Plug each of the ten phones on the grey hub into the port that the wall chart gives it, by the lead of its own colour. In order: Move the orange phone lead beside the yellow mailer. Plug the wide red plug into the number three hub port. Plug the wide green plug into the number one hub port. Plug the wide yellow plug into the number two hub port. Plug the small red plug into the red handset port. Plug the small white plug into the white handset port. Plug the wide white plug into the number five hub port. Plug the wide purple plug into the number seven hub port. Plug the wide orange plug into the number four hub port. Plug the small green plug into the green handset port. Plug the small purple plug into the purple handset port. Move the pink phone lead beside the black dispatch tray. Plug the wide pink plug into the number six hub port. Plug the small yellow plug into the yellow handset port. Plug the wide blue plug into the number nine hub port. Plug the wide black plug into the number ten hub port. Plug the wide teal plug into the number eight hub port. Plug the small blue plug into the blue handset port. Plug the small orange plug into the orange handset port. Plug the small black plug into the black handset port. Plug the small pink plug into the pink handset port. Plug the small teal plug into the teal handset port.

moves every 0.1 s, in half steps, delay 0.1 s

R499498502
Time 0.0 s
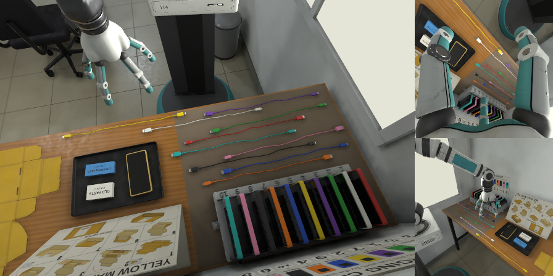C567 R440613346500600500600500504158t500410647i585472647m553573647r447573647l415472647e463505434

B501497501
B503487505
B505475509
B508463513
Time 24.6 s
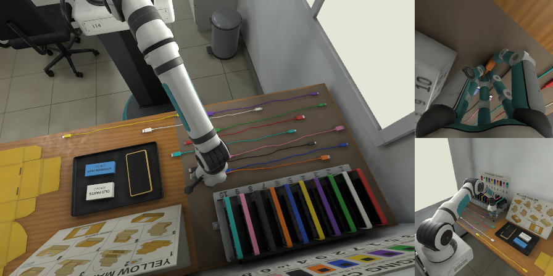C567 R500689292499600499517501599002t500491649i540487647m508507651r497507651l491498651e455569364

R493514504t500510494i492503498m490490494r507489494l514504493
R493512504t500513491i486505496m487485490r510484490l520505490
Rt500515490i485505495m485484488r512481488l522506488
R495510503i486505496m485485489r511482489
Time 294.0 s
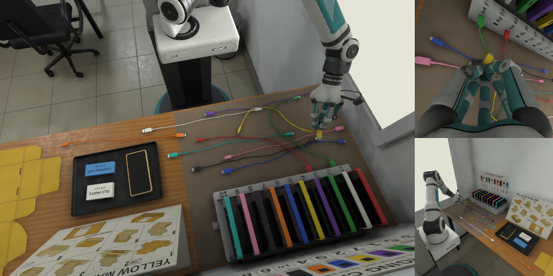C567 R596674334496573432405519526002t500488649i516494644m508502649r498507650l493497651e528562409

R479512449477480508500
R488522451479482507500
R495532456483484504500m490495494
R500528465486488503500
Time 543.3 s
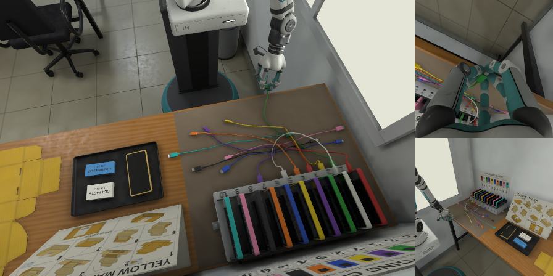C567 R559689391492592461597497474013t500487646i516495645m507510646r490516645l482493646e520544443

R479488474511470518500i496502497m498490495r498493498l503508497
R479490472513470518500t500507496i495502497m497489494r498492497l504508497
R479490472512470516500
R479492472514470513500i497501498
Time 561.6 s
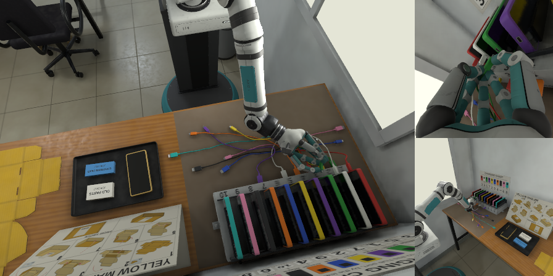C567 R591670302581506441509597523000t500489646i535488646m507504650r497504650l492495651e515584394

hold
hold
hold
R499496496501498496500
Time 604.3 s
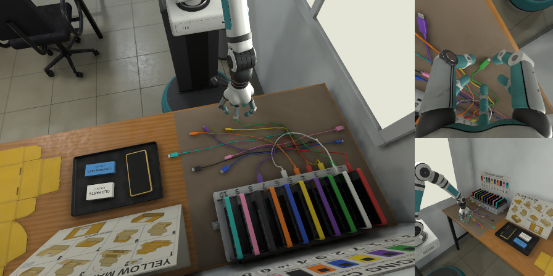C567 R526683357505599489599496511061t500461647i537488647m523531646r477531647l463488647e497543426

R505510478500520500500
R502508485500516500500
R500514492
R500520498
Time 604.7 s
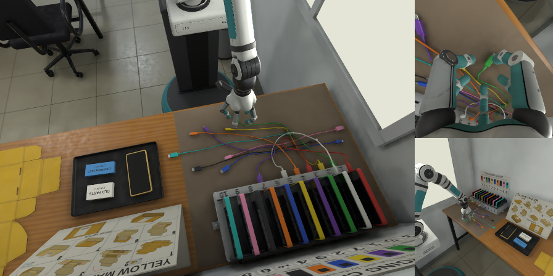C567 R527686352503599489600497497061t500461647i537488647m523531646r477531647l463488647e500547421

R498520500
R499516502
R498510500
hold
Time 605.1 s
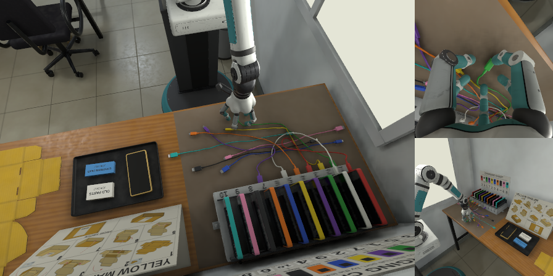C567 R527689352503599489600497497061t500461647i536488645m523531646r477531647l463488647e501548419

hold
R500508498500500500500t500502500m499499500r501499500l502500500
R500510498502500501500t500505500i498501502m497497500r503496500l505501500
R500510498502500501500
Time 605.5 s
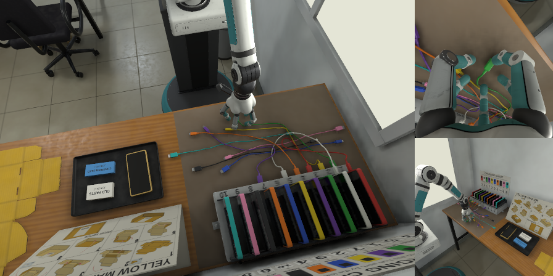C567 R527689352502600491600498497058t500463647i536488645m522530646r478530647l465488647e501549418

R500510498502500500500t500505500m498496500r503496500l505502500
R500510498504500499500t500505500m498496500r503496500l505502500
R499510496504500501500t500505500i498501501m498496500r503496500l505502500
R499510496502500501500t500505500m497497500r503496500l505501500
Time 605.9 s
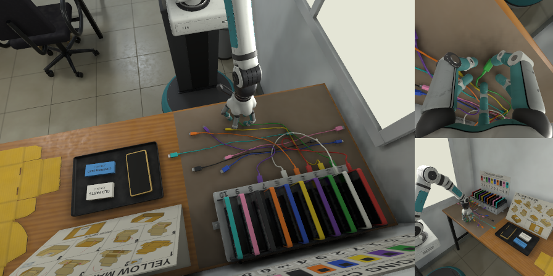C567 R528689352501600496600499497048t500469647i534488645m519526646r481526647l470490647e501550417

R500510498502500500500t500505500m497497500r503496500l505501500
R498510499502500500500t500505500m497497500r503496500l505502500
R497510497502500501500t500505500m497496500r503496500l505502500
R500510498502500501500t500505500m498496500r503496500l505502500
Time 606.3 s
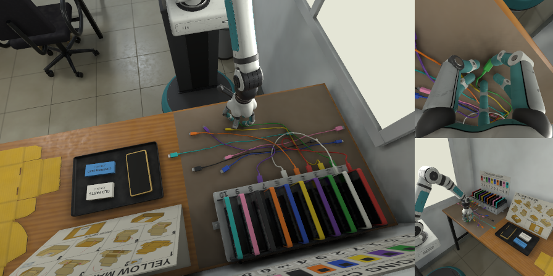C567 R527690352499600500600501496036t500475647i534489645m516522646r485521647l476492647e502551415

R500510498502500500500t500505500m498496500r503496500l505502500
Rt500505500i503500502m497496500r503496500l505502500
Rt500505500m497496500r503495500l505502500
Rt500505500i503500502m497496500r503495500l505502500
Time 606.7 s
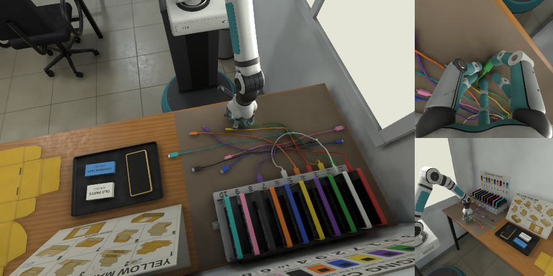C567 R528690352499600503600501496025t500481647i535488645m513518647r488517647l481494647e502552414

Rt500505500i503500502m497496500r503495500l506502500
Rt500505500m497496500r504495500l506502500
Rt500505500m497496500r504495500l506502500
Rt500505500m497496500r504495500l506502500
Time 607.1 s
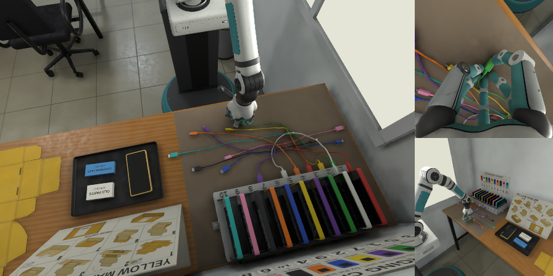C567 R528690352499600503600501496015t500486647i536488645m510514647r491512647l487496647e502552414

Rt500506500m497496500r504495499l507502499
Rt500506500m497496500r504494501l508502501
Rt500507499i502499501m496495499r505493501l509503500
Rt500508498m496495499r505492499l509503499
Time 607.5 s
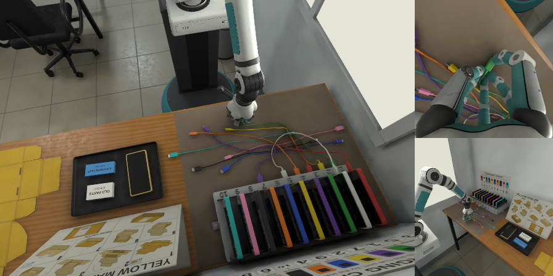C567 R528690351499600502600501496007t500490649i538488646m508510648r495509649l491497649e502552414

Rt500510498m495494500r505492497l509503497
Rt500510498m494494501
R497510503i501500500m493493499
Rm492493497
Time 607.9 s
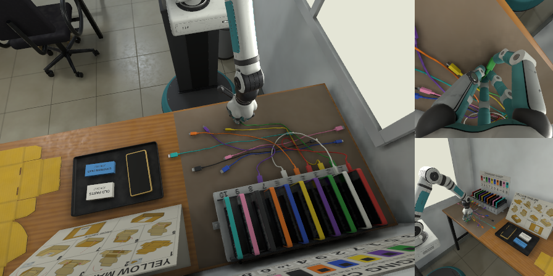C567 R528689351499600501600501496002t500492651i539487646m508506651r496508651l491498651e502552414

R499510502t500509496l508502496
R499506502502500501500t500512494i495502499m491493495r505490495l511503495
R499496502509500502500t500516493i490503498m488489492r508486492l516504492
R498486500515498502500t500518491i487504496m486487489r511483489l520505489
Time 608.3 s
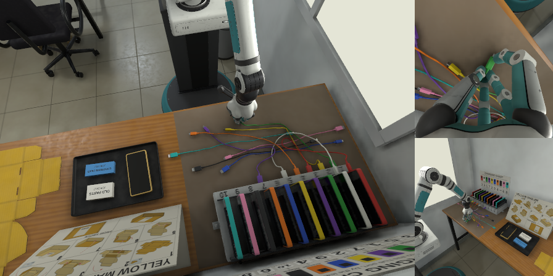C567 R528689352499600502600501496001t500493650i538488646m507504650r496508651l491498651e502552414

R498476499516498504500m487487490
R498470500516500504500
R498470500516500504500m487488491r510482490l521504489
R498472499516500504500i490504497
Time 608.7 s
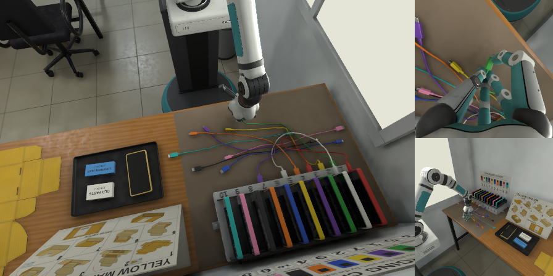C567 R528684352495599515600505497000t500495650i536488646m506503650r497509651l491500651e503553412

R498482499
R498494500504500501500
hold
hold
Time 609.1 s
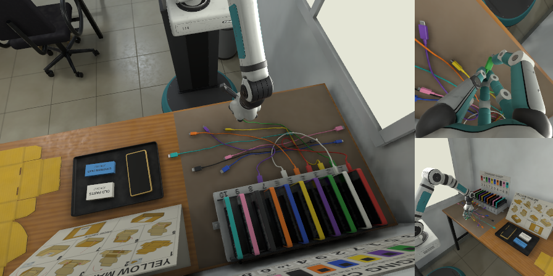C567 R528682351494598520600507497000t500494650i536488646m507503650r497508651l491500651e503554411

R498490500493494498500
R500480500487488497500
R500470500483480496500
R502466500478476495500
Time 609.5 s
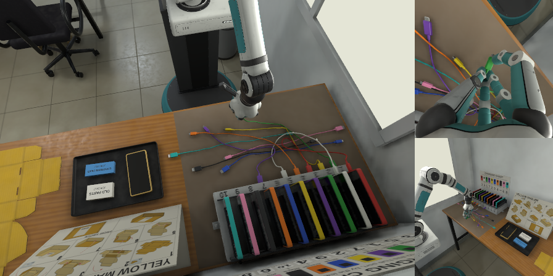C567 R528679351494599514600505503000t500494650i536488646m507503650r497508651l491500651e502552414

R505464497476474496500
R509466496476472496500
R515470492476472496500
R518472491476472496500
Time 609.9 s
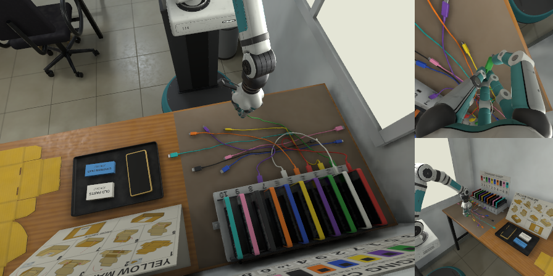C567 R530671349497600493597504525000t500494650i536488646m507503650r497508651l491500651e500544425

R520474489476472496500
R522476488476472496500
R522478488477470498500
R524480488477470498500
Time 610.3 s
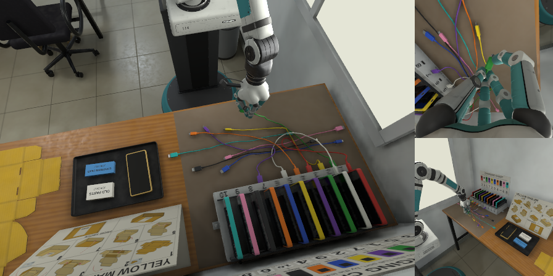C567 R536666346503597475589508545000t500494650i536488646m507503650r497508651l491500651e499540431

R526482487479472497500
R527484485479472497500
R527486485477470498500
R527488485477470498500
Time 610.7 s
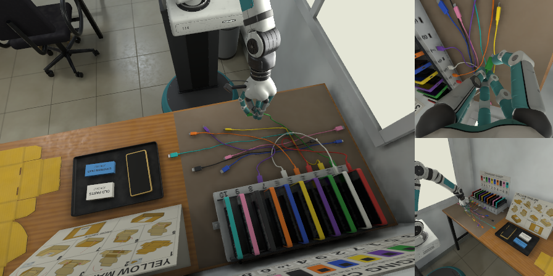C567 R542663342512591461577516561000t500494650i536488646m507503650r497508651l491500651e499539434

R529490483477472499500
R530494480477472499500
R530496480479470499500
R530496480477470499500
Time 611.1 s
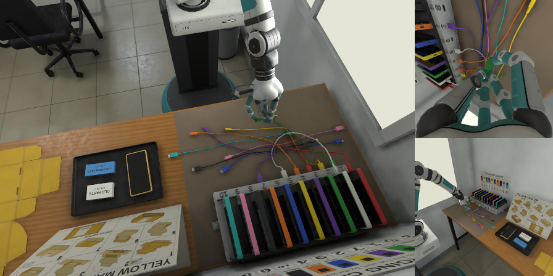C567 R549662338520585452564526572000t500494650i536488646m507503650r497508651l491500651e499539434

R530496480477472499500
R528500481479474499500
R530500478477472499500
R530500478477472499500
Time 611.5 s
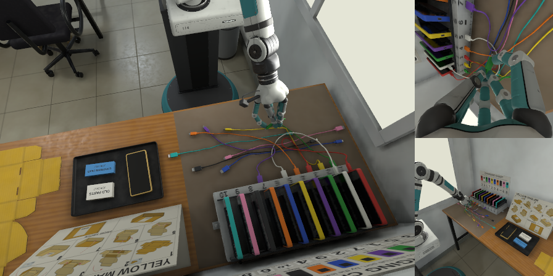C567 R557662332533575443545540580000t500494650i536488646m507503650r497508651l491500651e502542430

R532502478477472498500
R532504478475472498500
R532506478475474498500
R531506476475474498500
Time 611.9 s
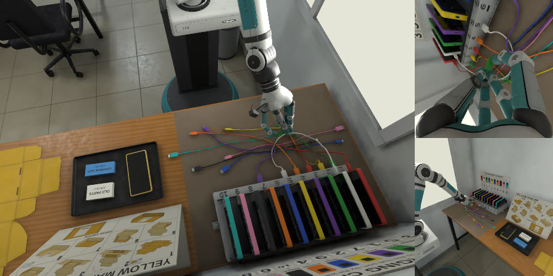C567 R565663327546564439529554579000t500494650i536488646m507503650r497508651l491500651e504546424

R533506475475472498500
R533506475475474498500
R531506474474474496500
R531506474472474495500
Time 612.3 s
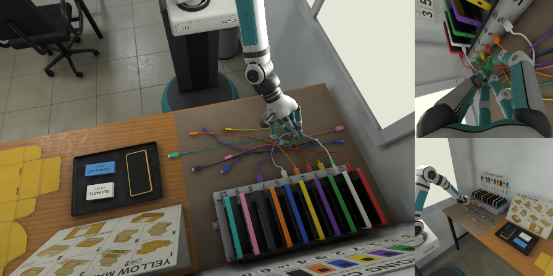C567 R573664321559552438514568572000t500494650i536488646m507503650r497508651l491500651e507552416

R531506474472476495500
R531506474472478495500
R529508474472478495500
R528508472469478493500
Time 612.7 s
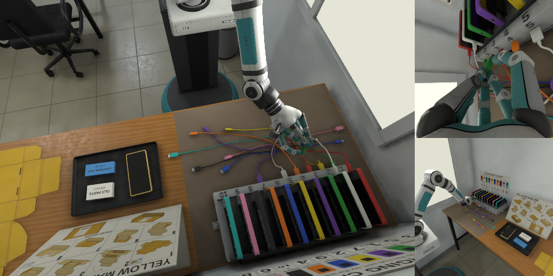C567 R580665315570539440506580559000t500494650i536488646m507503650r497508651l491500651e509558410

R528508470469480491500
R525510469471482491500
R521510468475486492500
R519510469480492495500
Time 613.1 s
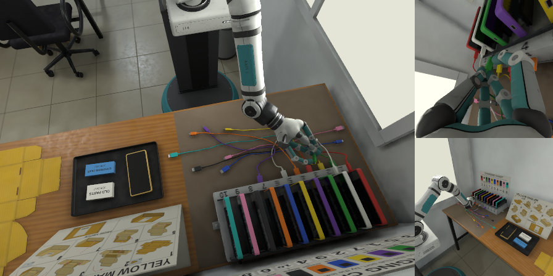C567 R587668307581521445504592539000t500494650i537488646m507503650r497508651l491500651e511573398

R517506475489496497500
R514504482
R506500490
hold
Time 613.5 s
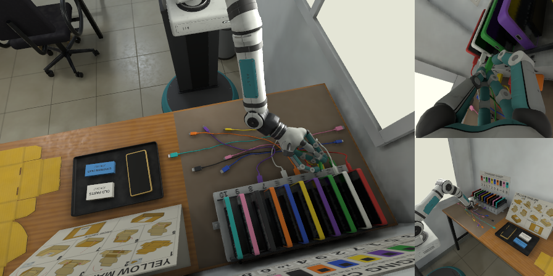C567 R590669303582517446504594535000t500494650i537488646m507503650r497508651l491500651e513579396

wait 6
R498496500
hold
hold
hold
R497496497501498498500
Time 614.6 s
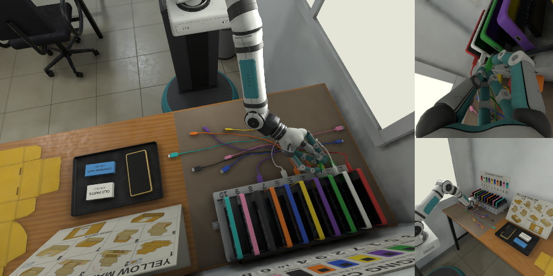C567 R590669303582517445504594535000t500494650i537488646m507503650r497508651l491500651e513579396

R498496490505498495500
R497496488505498495500
R497496488505498497500
R498496490503498497500
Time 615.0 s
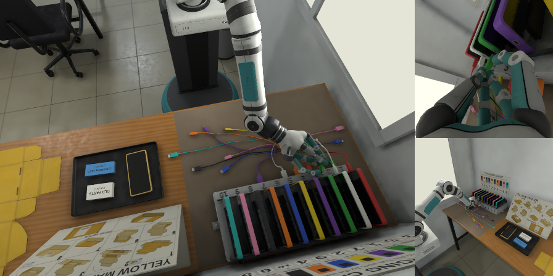C567 R590669300583516447506592539000t500494650i537488646m507503650r497508651l491500651e512581394

R499498494
R499498496
R499496496
R499496496
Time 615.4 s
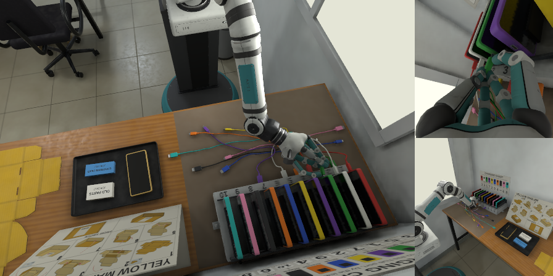C567 R591669299584516448507592539000t500494650i536488646m507503650r497508651l491500651e512582394

R499498494
Rr510481489
hold
hold
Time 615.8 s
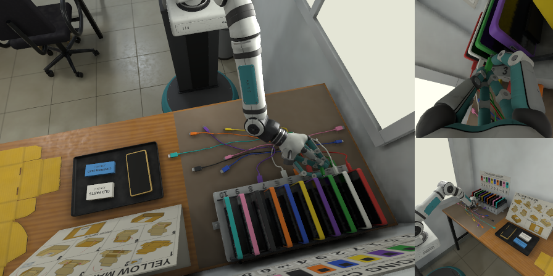C567 R591669298584516448507592539000t500495650i536488646m507503650r497508651l491500651e512583393

R498496500
R497496505
hold
hold
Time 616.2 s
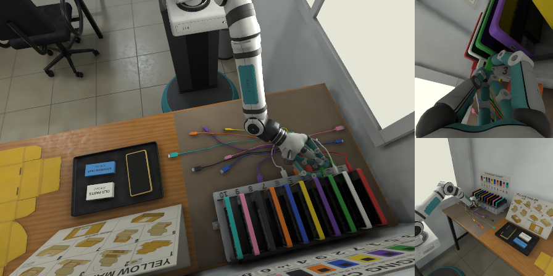C567 R591669299584516448507592539000t500495650i536488646m507503650r497508651l491500651e512582394

R496496501i490504496
R498498499
R497498497
R497496497
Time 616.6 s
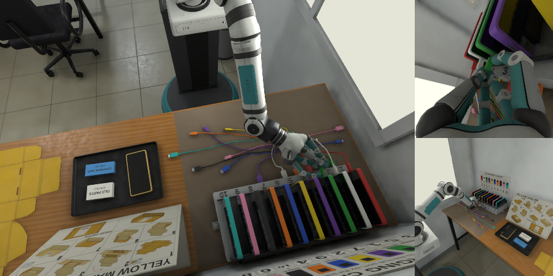C567 R591669299584516448507592539000t500495650i536488646m507503650r497508651l491500651e512582393

R497496497
hold
hold
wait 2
R499496496
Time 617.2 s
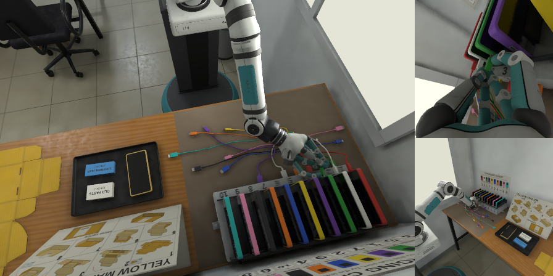C567 R591669298584516448507592539000t500495650i535488646m507503650r497508651l491500651e512583393

R499496494
Rm486487491
R499496494
hold
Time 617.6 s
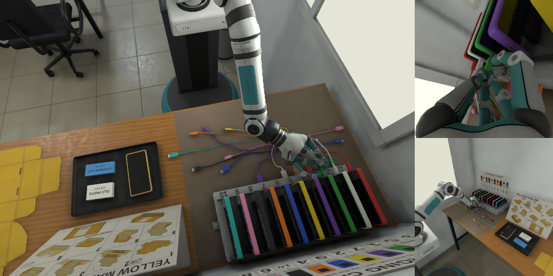C567 R591669298584516448507592539000t500496649i535488646m507503650r497509651l491500651e512583393

R499494494
hold
hold
R497494495500508500500
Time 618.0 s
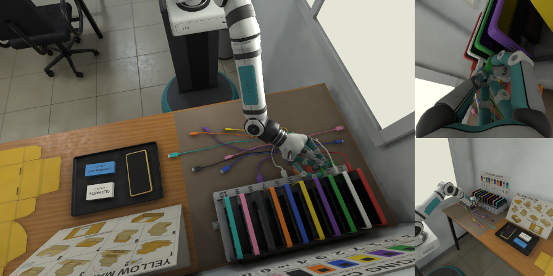C567 R591669298584516448507592539000t500496649i535488646m507504650r497509651l491500651e512583393

R495492495500514500500
R493492496500516498500
R491492496498518499500
R495492495498518500500i497501499
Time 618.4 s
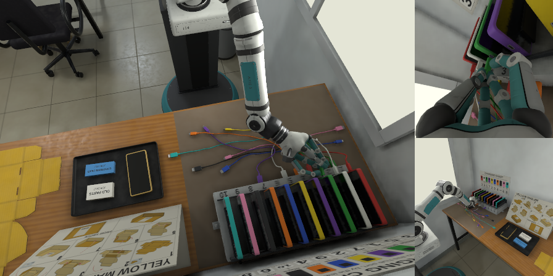C567 R590669298578516439511592538000t500496649i527491643m506503650r497509651l491500651e514580395

R495492495500518500500
R493492496500518500500
R493492496500520500500
R493494496498520500500
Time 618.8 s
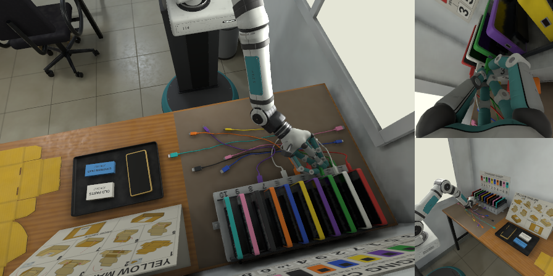C567 R590669298570517430515592537000t500496649i527492643m506503650r498509651l491500651e517578398

R493494496498518499500
hold
R495494495
R495494495500502500500
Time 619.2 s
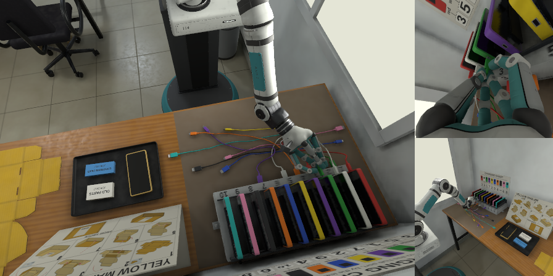C567 R589668298565516425518592535000t500496649i527492643m507503650r498509651l491501651e518578399

hold
hold
Rt500518490i495501498m483483486r513477485l527505485
R496494493t500519489i494502498m482482485r514475484l528505484
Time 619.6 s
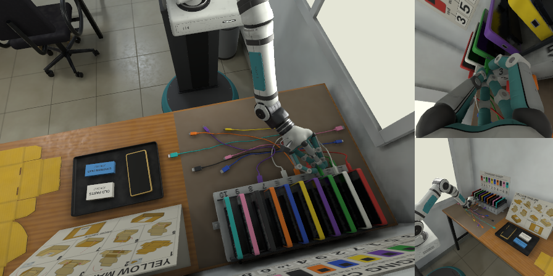C567 R589668298564516425518592535000t500496649i526492642m507503650r498509651l491501651e518577399

R498494490
R498494490l528505484
R497494488t500515492i503499502m485487490r509481489l522503489
R499496488i502499501r509481489l522503488
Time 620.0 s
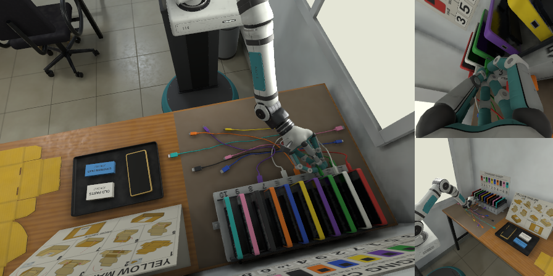C567 R589668298564516425518592536000t500496649i523492642m508502650r499508650l491501651e518577399

R499496488t500516491i501500501m483485488r510479488l524504487
Rt500518490i497501499m482485487r510479487l525504486
Rt500519489i496502498m481484486r511478486l526505485
Rt500520489i495502498m480483485r511477485l527505484
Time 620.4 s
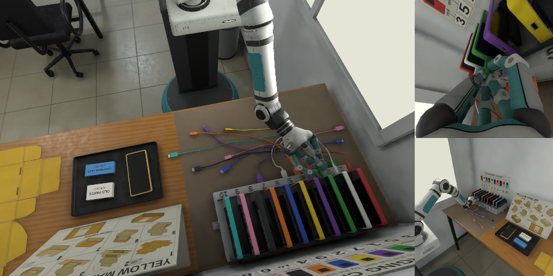C567 R589668297564516425518592535000t500495650i525491643m508501650r500508650l492501650e518578399

hold
Rr511476485
Rt500523487i493503497m478480482r513473482l530505481
R502494493t500524486i491503496m477479481r514472480l532506480
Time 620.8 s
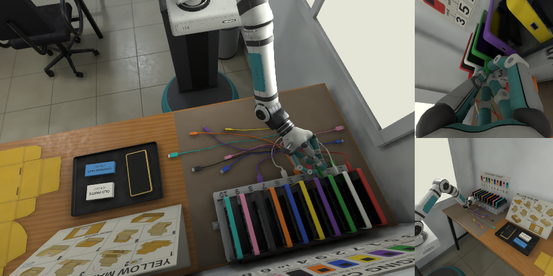C567 R589668297564516425518592535000t500496649i524492642m508501650r501508650l492502650e518578399

R507494494i490504495m476478479r515471479l533506478
R509492494t500524485i490504495m476477478r515470478l534506478
R509492494t500525484i489505494m475476477r516469477l535506476
R508492492t500526484i488505494r516468476l536506476
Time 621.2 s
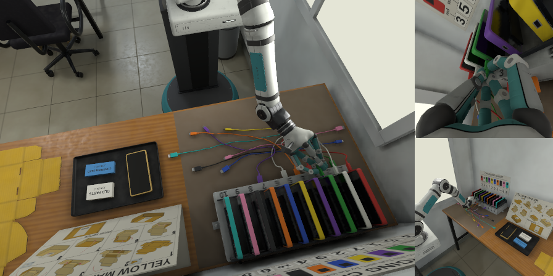C567 R590668297564517425518592536000t500496649i524491642m508501650r501508650l493502650e519578399

R507492488m474476476
R507492486
R507492486
hold
